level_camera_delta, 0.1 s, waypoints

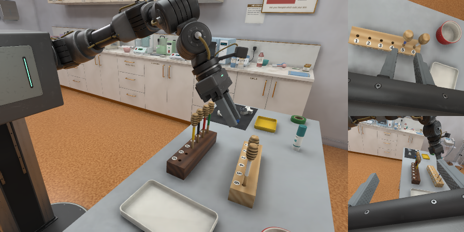R -266 66 243, 52 12 84, 80 -40 -44, 110. L 154 208 451, 52 82 -26, -45 0 -90, 31. Camera 1265, 1 42 91, 100 -3 0

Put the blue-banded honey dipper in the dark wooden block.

R500500500 L512505492500498499500
